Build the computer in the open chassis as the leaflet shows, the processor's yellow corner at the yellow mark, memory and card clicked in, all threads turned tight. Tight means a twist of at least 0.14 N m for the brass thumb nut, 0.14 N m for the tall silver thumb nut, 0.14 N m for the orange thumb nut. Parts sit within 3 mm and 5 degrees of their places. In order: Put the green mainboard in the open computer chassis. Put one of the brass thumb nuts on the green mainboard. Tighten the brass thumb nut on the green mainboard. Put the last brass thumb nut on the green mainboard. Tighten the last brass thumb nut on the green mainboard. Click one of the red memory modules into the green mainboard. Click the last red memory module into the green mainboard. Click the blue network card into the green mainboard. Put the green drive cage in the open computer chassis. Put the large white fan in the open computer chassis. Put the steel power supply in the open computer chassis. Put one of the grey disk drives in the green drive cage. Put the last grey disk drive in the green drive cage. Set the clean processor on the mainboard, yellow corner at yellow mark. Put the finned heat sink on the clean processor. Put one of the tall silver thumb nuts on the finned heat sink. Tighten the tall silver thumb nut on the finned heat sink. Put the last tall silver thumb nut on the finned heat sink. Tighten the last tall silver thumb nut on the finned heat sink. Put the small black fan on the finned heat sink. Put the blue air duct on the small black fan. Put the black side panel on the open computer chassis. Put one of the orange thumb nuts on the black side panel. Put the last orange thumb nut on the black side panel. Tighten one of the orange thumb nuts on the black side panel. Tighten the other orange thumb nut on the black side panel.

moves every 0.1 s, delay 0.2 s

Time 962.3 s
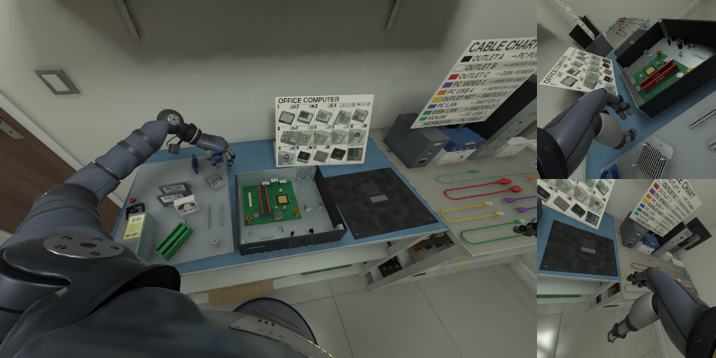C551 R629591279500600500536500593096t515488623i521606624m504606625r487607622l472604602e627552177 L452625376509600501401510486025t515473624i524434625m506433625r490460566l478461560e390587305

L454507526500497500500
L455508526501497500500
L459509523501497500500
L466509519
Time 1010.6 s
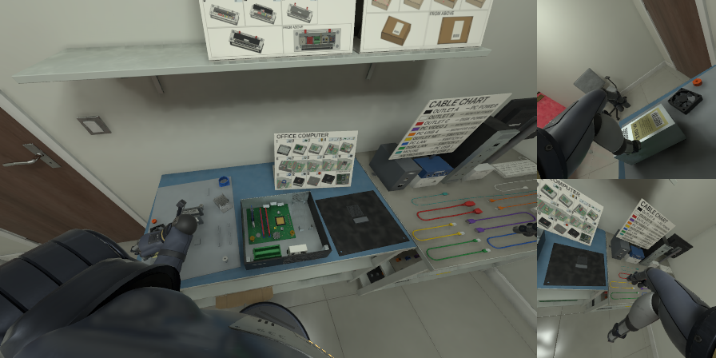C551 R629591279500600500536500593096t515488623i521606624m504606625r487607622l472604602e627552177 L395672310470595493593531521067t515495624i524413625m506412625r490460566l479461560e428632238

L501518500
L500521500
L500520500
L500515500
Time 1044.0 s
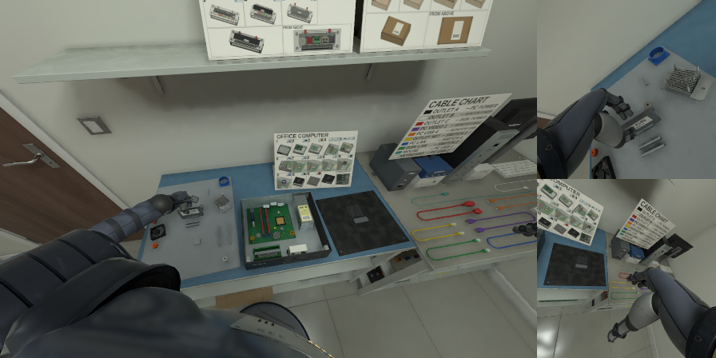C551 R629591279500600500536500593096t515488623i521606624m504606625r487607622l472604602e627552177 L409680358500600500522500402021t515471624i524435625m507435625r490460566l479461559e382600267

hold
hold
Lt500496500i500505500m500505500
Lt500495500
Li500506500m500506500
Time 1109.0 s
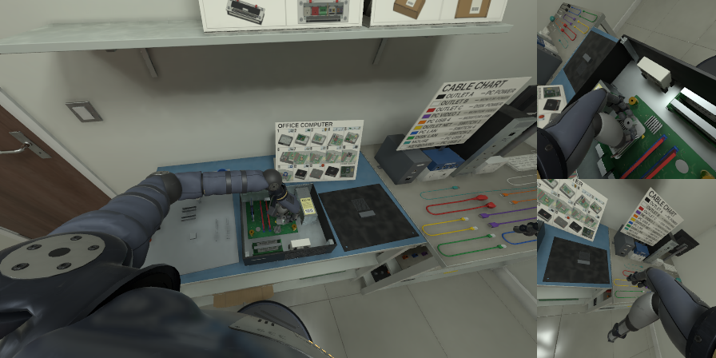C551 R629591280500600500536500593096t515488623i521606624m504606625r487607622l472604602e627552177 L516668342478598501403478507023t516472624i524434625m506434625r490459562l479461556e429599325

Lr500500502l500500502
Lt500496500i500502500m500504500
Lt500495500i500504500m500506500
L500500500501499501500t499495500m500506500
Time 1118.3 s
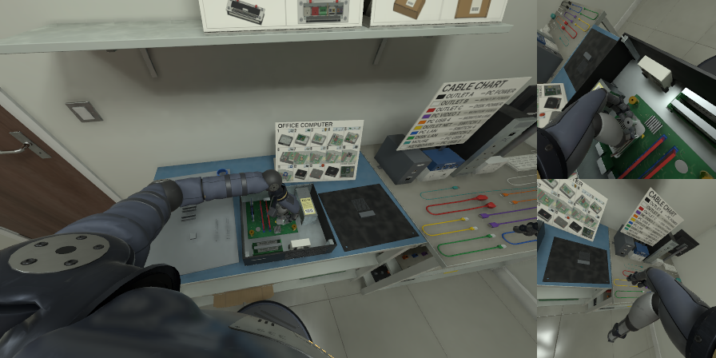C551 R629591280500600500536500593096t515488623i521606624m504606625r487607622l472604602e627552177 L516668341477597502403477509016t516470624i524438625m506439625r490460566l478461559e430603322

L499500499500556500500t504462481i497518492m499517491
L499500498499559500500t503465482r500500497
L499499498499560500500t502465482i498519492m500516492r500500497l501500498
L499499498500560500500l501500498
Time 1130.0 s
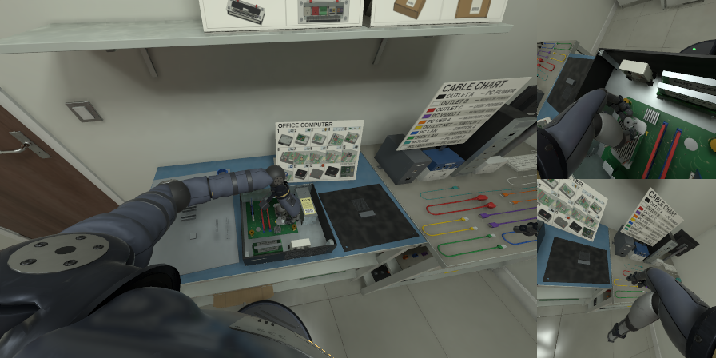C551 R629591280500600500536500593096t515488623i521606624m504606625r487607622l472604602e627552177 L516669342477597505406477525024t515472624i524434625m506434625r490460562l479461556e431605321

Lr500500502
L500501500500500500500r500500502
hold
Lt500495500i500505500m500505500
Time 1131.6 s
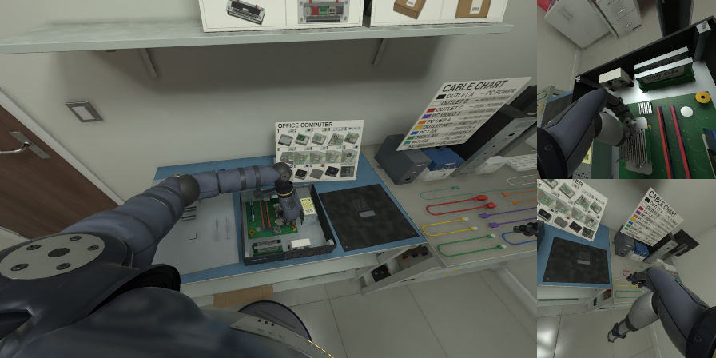C551 R629591280500600500536500593096t515488623i521606624m504606625r487607622l472604602e627552177 L516669341493597521467478592011t517466624i522440624m505441624r490460561l479461555e446600327

L498499500500560500500t499474489i497511496m500511495l500499498
L498499500500560501500t498477491i498510497m500509496l500499498e520486507
L499499501499560503500t498480492i499508497m500508496r499499499
L500499502497556506500t497482493i499507497m500507497l500499499
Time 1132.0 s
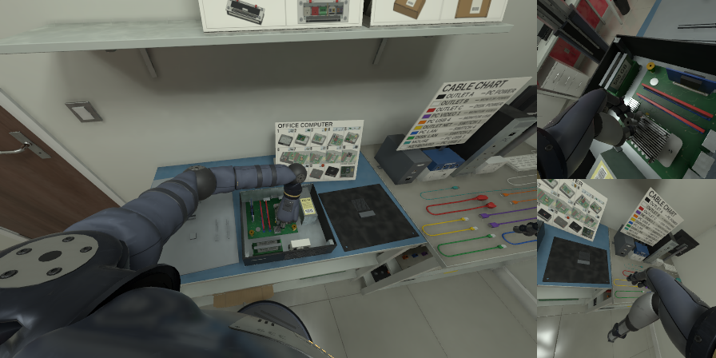C551 R629591280500600500536500593096t515488623i521606624m504606625r487607622l472604602e627552177 L516669341512597518550478583011t517467624i523441625m506441624r490459557l479459552e455595330

L500499501497535505500t498484495i499506498m500506498r500499499
Lm500507497r500499499
L499499499501502501500t500480493i498509497m500510496r500498499
Lm499510495
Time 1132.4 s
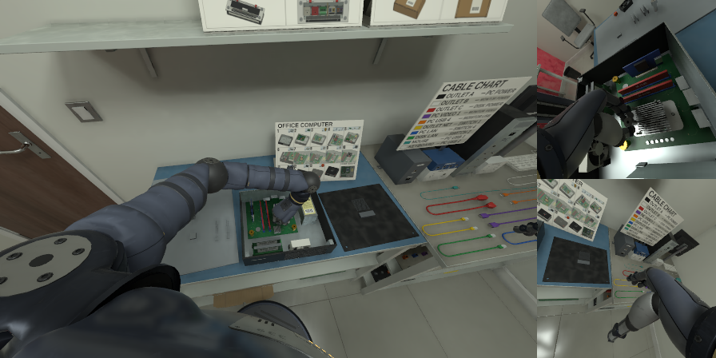C551 R629591280500600500536500593096t515488623i521606624m504606625r487607622l472604602e627552177 L516669342515599505592484537012t514467624i524441625m506439625r490458556l478458551e461592331

Lt500484495i499507498m499509497r500499500
Lt500494498i500502499m500503499r500501500
L499500498501496499500t500501500i500499500m501499500
L499500498502475496500t500502500i500497500m501497500
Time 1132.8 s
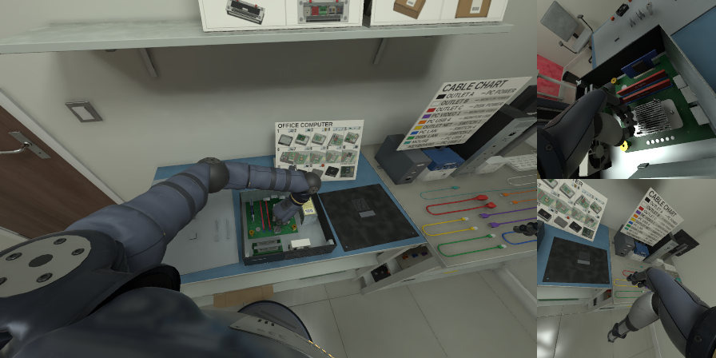C551 R629591280500600500536500593096t515488623i521606624m504606625r487607622l472604602e627552177 L516669341514599505592485536013t514467624i524441625m506439625r490457556l478458551e462592331

L500500497504453494500t500503500i500496500m500496500
L500500498504443496500t500503500i500496500m500496500e479510497
L501500499501441499500
L502500500500440499500
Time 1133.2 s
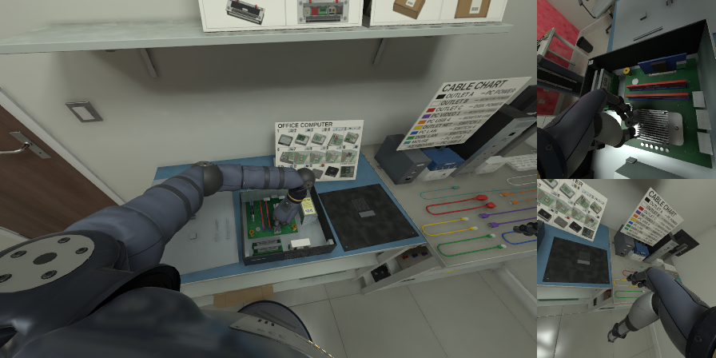C551 R629591280500600500536500593096t515488623i521606624m504606625r487607622l472604602e627552177 L516669341513597519556477580020t514471624i524437625m507435625r490458556l478458551e455595330

L502500500500440500500t500501500i500499500r500502502l500501501
L502500500500440500500i500499500r500502506l501502505e472509493
L502500501500440500500r500501506l500501504
L501500502501441499500i500499500r500500504l500501503
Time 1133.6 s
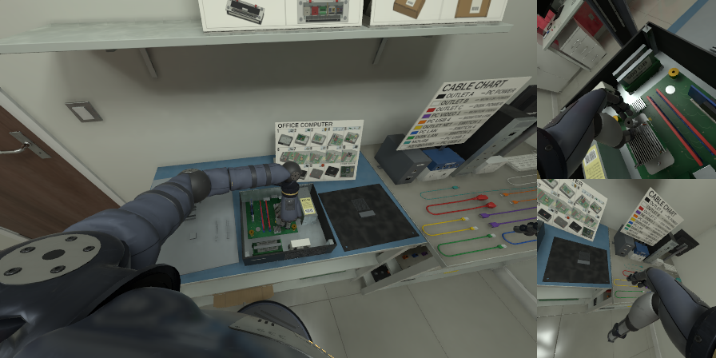C551 R629591280500600500536500593096t515488623i521606624m504606625r487607622l472604602e627552177 L516669341493597521472478593023t514472624i524435625m507434625r490460558l478459553e445600327

L501500502501441499500t501500500r500500502l501502503
L501500502501442500500r500500502l501501503
L501500501500445500500r500500502
L501500501500464499500r500500502
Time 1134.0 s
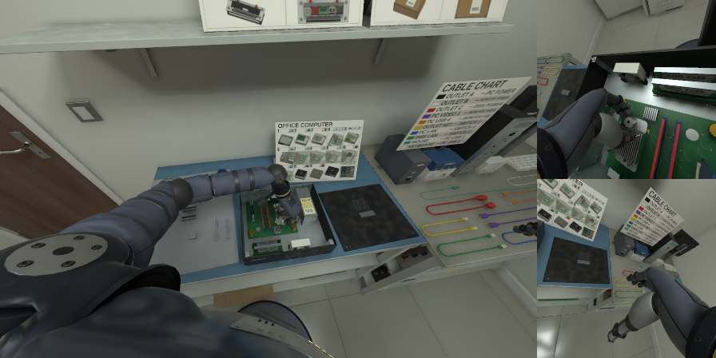C551 R629591280500600500536500593096t515488623i521606624m504606625r487607622l472604602e627552177 L516669342479597509410477538024t515472624i524434625m507434625r490460563l479462557e433604322

Lr500500502l500500502
L500500500501498500500
hold
hold
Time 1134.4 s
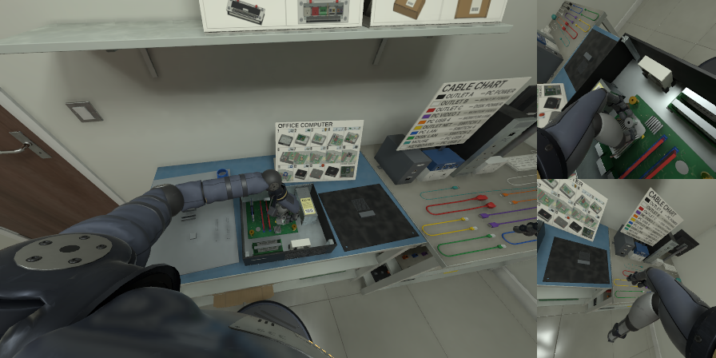C551 R629591280500600500536500593096t515488623i521606624m504606625r487607622l472604602e627552177 L516669342478597502403478507024t515472624i524434625m507434625r490460566l479461559e430606320

Lt500497500i500502500m500504500
Lt500496500i500504500m500505500
Lt500496500m500505500
L500500500500504500500t500496500i500504500m500504500
L500500499500524500500t499500500i500499500m500501500
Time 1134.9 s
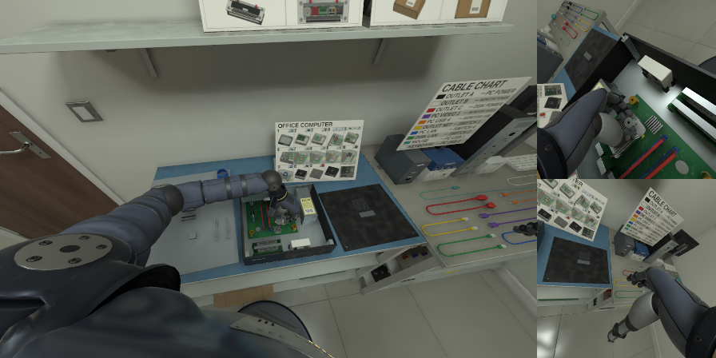C551 R629591280500600500536500593096t515488623i521606624m504606625r487607622l472604602e627552177 L516669342478597502403477507018t515470624i524437625m507438625r490460566l479461560e430606320

L499500498500545500500t501487496i499505498m499506497r500500499l500499498
L499500497500556500500t502477491i498510496m499511494r500500497l501500497
L499500497499559500500t503469486i498515494m499515492l501500497
L499500497499560500500t503472488i498513496r500500497l501499497
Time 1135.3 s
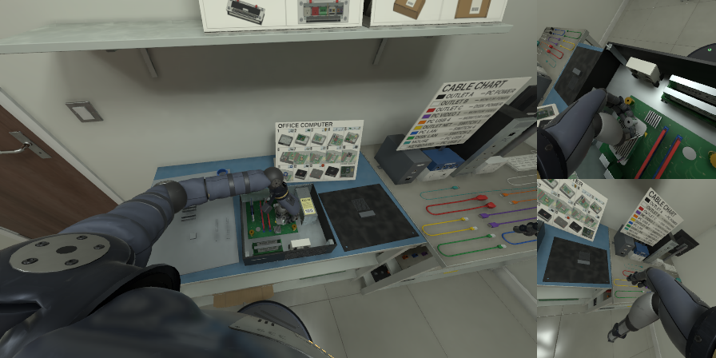C551 R629591280500600500536500593096t515488623i521606624m504606625r487607622l472604602e627552177 L516669341481597512416477549013t515467624i524438625m506440625r490460565l479461559e436603324

L498499497500560500500t503471487i498513496r500500497l501500497
L497499498500560500500t503468484i497515495m499515493l500500498e529487510
L497500499500560501500t504466483r500500497l500500498
L497499499501560501500t503470486i497512495m500513494l500500498
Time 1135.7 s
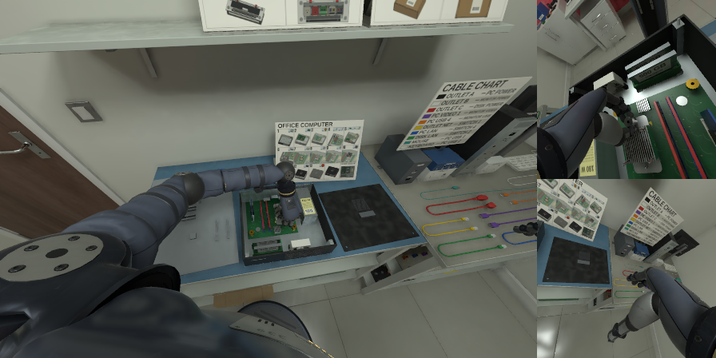C551 R629591279500600500536500593096t515488623i521606624m504606625r487607622l472604602e627552177 L516669341497597522485478596010t516466624i524441624m506442624r490460561l479460555e448598328

L497499500500560501500t502474489i498511496m500511495r500499497l500499498
L498500501498560503500t502478491i498509497m500509496l500499498
L499499502497557505500t501481493i499507498m500508497
L499499501497537505500t500483494i499506498m500506497r499499499l500499499
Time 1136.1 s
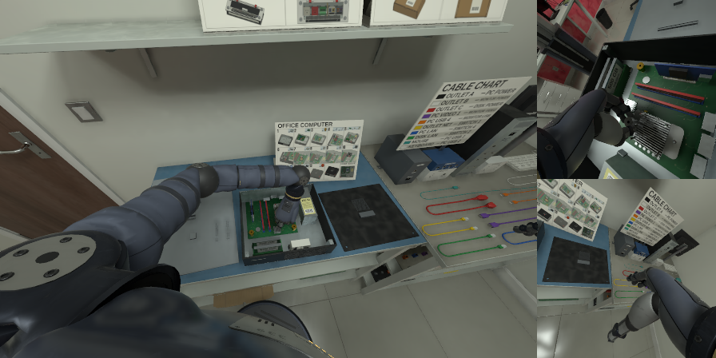C551 R629591280500600500536500593096t515488623i521606624m504606625r487607622l472604602e627552177 L516669341515598515566478572010t516466624i524440625m506442624r490459558l479460553e458594330

L499500500499514503500t500485495m500506497r499499499
Lt500487495i499505498l500499499
Lr500499499
Lt500488496m500505498
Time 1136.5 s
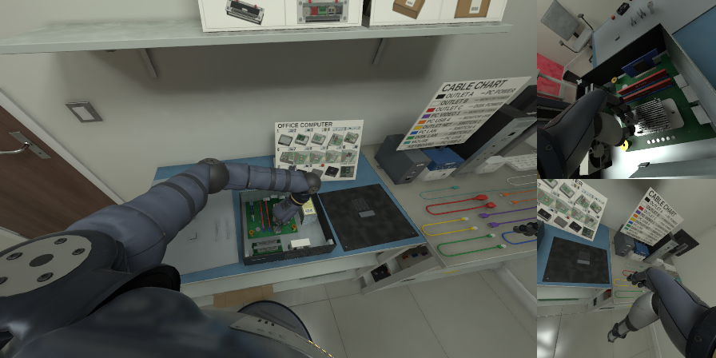C551 R629591280500600500536500593096t515488623i521606624m504606625r487607622l472604602e627552177 L516669341514599505592485536011t516466624i524440625m506441625r490458557l478459551e462592331

Lt500495499i500502500m500502500
L499499500501497499500t500500501i500499500m500499500r500501501l500500501
L499500499502477497500t500501500i500498500m500498500e490501501
L499500498504455494500t500502500i500497500m500497500
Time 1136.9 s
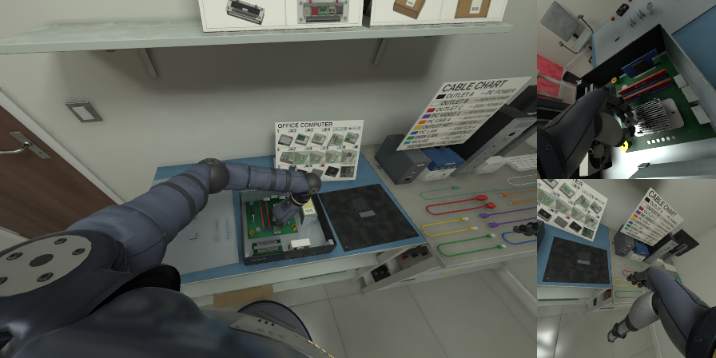C551 R629591280500600500536500593096t515488623i521606624m504606625r487607622l472604602e627552177 L516669341514599506592485536013t515468624i524440625m506441625r490458556l478458551e461592331

L500500498504443495500t500503499i500496500m500496500
L501500499502440498500
L502500499500440499500i500499500
L502500500500440499500i500499500m500498500r500500502l501502502e476509495
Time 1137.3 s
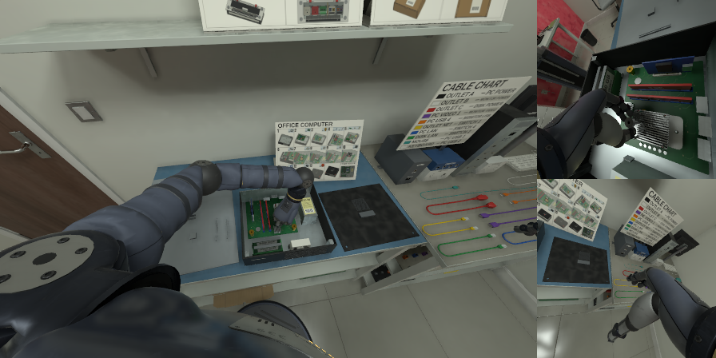C551 R629591280500600500536500593096t515488623i521606624m504606625r487607622l472604602e627552177 L516669341511597520549477584020t515471624i524436625m506437625r490459557l478458552e454596329

L502500500500440500500t500501501r500501504l500501503
L502500501500441500500m500498500l501503504
L502500501500441499500r500501506l501501505
L502500502501440499500
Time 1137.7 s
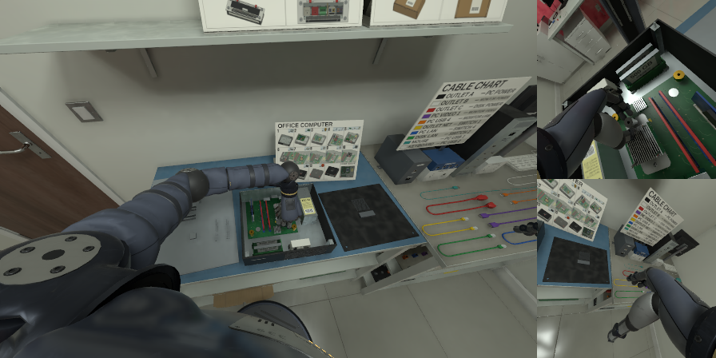C551 R629591280500600500536500593096t515488623i521606624m504606625r487607622l472604602e627552177 L516669341491597521464477591023t515472624i524434625m506435625r490459560l478460554e443600326

L501500502501441499500r500499503l500499503
L501500501500444499500r500500502l500500502
L501500501500462499500r500500501
hold
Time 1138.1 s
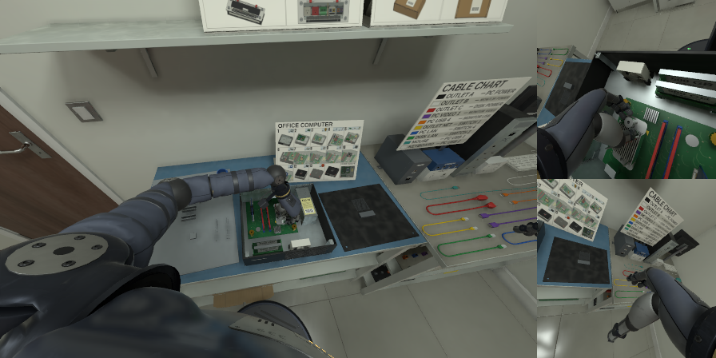C551 R629591280500600500536500593096t515488623i521606624m504606625r487607622l472604602e627552177 L516669341478597507407477530024t515472624i524434625m506434625r490460565l479461559e431605321

hold
L500500500501500500500
hold
hold
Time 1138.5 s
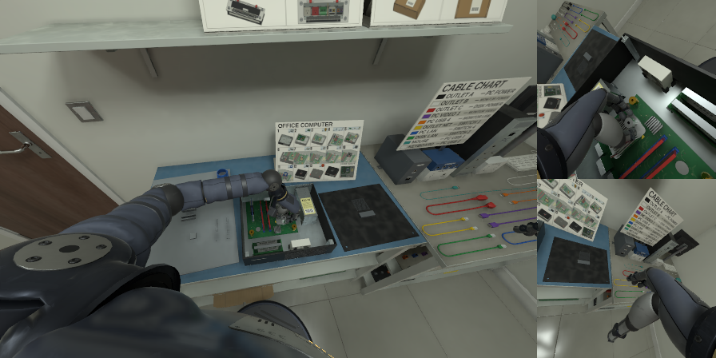C551 R629591280500600500536500593096t515488623i521606624m504606625r487607622l472604602e627552177 L517669341478597502403478508024t515473624i524434625m506434625r490460566l479461560e430605320

Lt500497500i500501500m500502500
Lt500495500i500504500m500505500
Lt500495500
L500500500500504500500t500498500i500504500m500505500
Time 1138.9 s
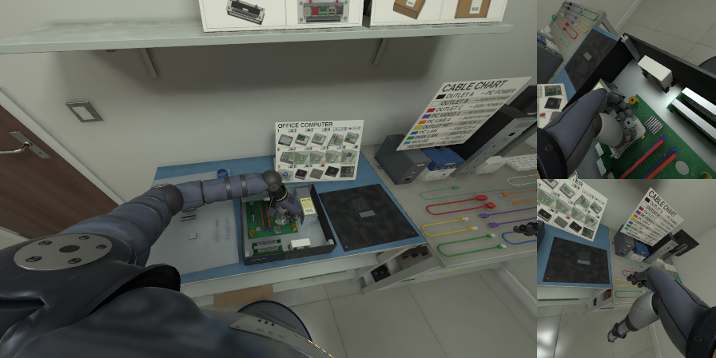C551 R629591280500600500536500593096t515488623i521606624m504606625r487607622l472604602e627552177 L517669341478597502403478507022t515471624i524435625m506435625r490460566l479461560e430605320

L499500499500524501500t500498499i499499500m501500500
L499500498500545501500t501488496i499504499m500504498r500500499l500500499
L499500498499556500500t503475490i498510496m500510495r500500497l500500497
L499500497499559500500t504464482i497518493m499517491l501500497
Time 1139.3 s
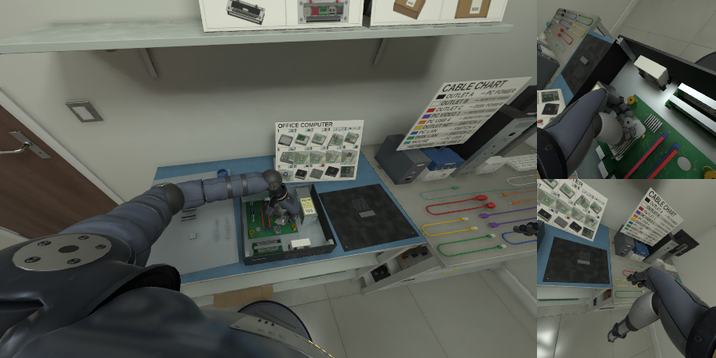C551 R629591280500600500536500593096t515488623i521606624m504606625r487607622l472604602e627552177 L516669342478597508408477531016t515468624i524437625m506438625r490460566l479461560e433603323

L499499497500560500500t504466483r500500497
L498499497500560500500t504465482r500500497l501499498
L498499498500560500500t504464481i498517493m499516492l501499498
L498499498500560500500t504466483i498515494m499514493r500500497l500500498
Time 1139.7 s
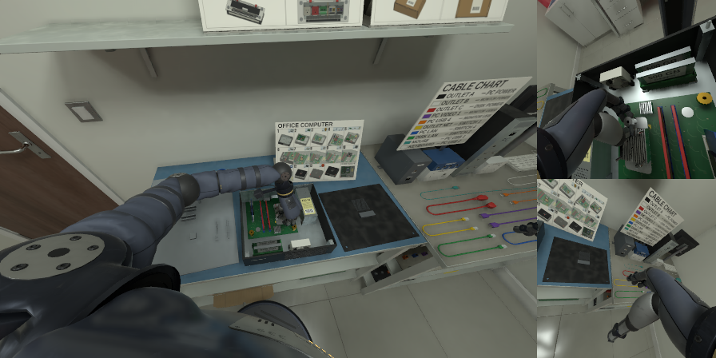C551 R629591279500600500536500593096t515488623i521606624m504606625r487607622l472604602e627552176 L516669341492597521465477591010t516465623i523440624m506441624r490460562l479461557e445600327

L497499499500560501500t503468485i498514495m500513494r500500497l500500498
L497499499500560501500t502471487i497511496m501510495l500500498
L498499500498560503500t502474489i498510496m501509496r500499498l500499498
L498499501497557506500t501477491i498509497m500508497r500499498l500499498e523486505
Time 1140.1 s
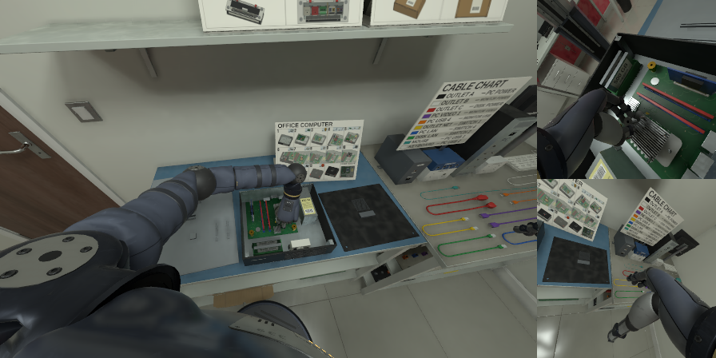C551 R629591279500600500536500593096t515488623i521606624m504606625r487607622l472604602e627552177 L516669341512597519549478584010t516465623i524440624m506441624r490460559l479460554e455596329

L498499501498537505500t501479492i498508497m499507497
L498499501499514503500t501481493i498507498m499507497r499499499l500499499
L498499500500503501500t500482494m499506497
Lt500481493m500507496r500498499
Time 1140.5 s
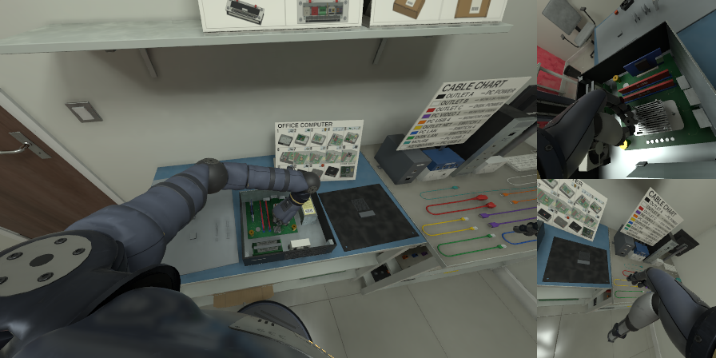C551 R629591280500600500536500593096t515488623i521606624m504606625r487607622l472604602e627552177 L516669341515599506592484537011t516466624i524440625m506441625r490459557l479459552e461592331

Li498508497
Lt500487496i499505498m500504498r500499500
Lt500497499i500501500m500501500r500501500
L498500499501492499500t500501500i500499500m500499500
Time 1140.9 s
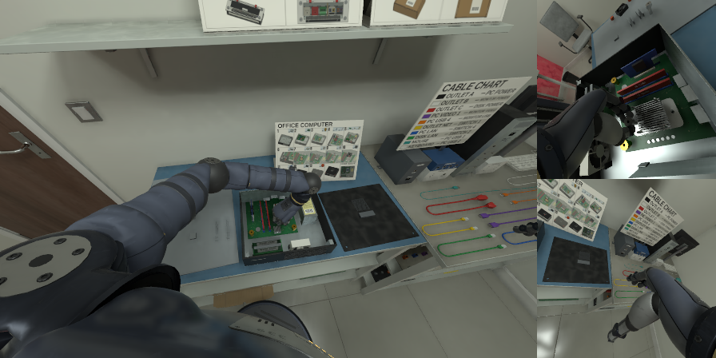C551 R629591279500600500536500593096t515488623i521606624m504606625r487607622l472604602e627552177 L516669341515599505592484536011t516466624i523439625m506441624r490457556l478459551e462592331

L498500498503470496500t500502500i500497500m500498500
L499500498505450494500t500503500i500496500m500496500
L500500498504441496500i500496500m500496500
L501500499502439499500t501501499i500499500e480511495
